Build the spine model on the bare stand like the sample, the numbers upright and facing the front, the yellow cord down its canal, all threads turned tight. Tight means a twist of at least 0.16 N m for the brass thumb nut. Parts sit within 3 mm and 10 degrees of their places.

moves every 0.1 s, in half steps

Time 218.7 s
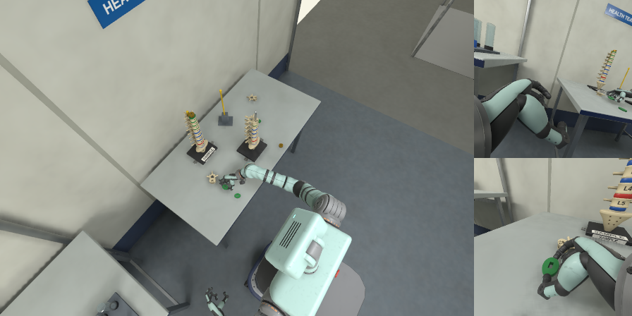C563 R469833371462575445416496554020t514516591i515561591m505537554e572804355 L465824239520539590593520471035t513493593i513428593m505463562e546800172

R526402531509538513500m500501498e545510491
R529390536512546514500t500505498i500494498e535516481
R532386539514550513500t500506498i501493498e519518475
R532388543515552511500t500507498i501492498
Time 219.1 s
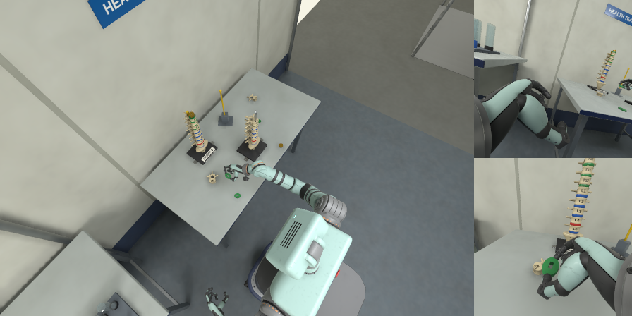C563 R474812378442574466436485575021t514516591i514561591m505538553e580807352 L465824239520539590593520471035t513493593i513428593m505463562e546800172

R534388545516552509500t500508498i501491497
R534390545513552505500t501509498i502490497
R535390547511552505500
R534392549512550504500
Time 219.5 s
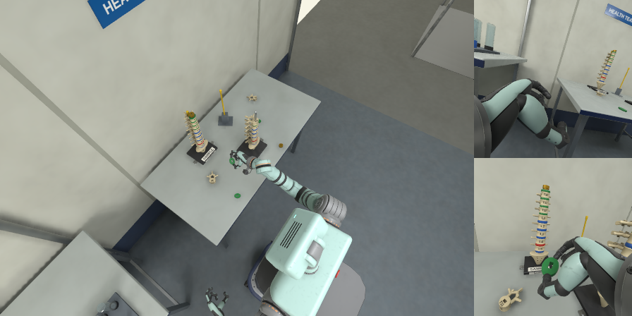C563 R481788390431573498470474592020t514516591i514561591m505538553e573808349 L465824239520539590593520471035t513493593i513428593m505463562e546800172

R535394551511550502500
R536394553507550500500
R538394554506548498500
R539398556504548499500
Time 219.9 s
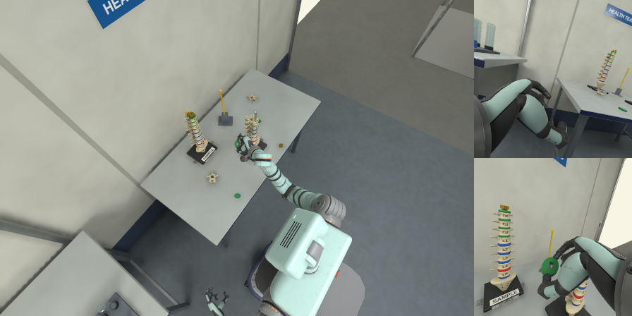C563 R490763404437571530509468594020t514516591i514561591m505538553e556802351 L465824239520539590593520471035t513493593i513428593m505463562e546800172

R541400559500548500500e423438529
R543402562497546499500
R545406569494542502500
R547412572489540505500
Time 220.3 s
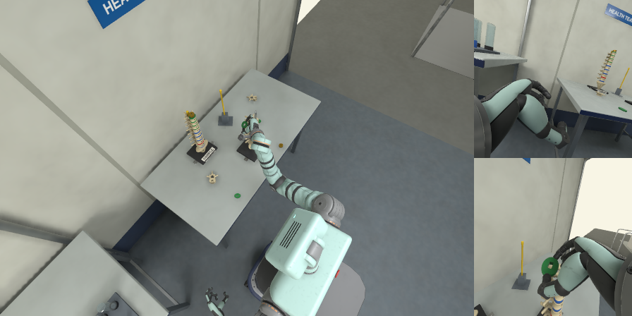C563 R500743419448572547540472587020t514516591i514561591m505538553e540787358 L465824239520539590593520471035t513493593i513428593m505463562e546800172

R554424575484536511500e461412539
R557442575479530515500e477418538
R550478565476520519500e492446527
R538510551479510519500
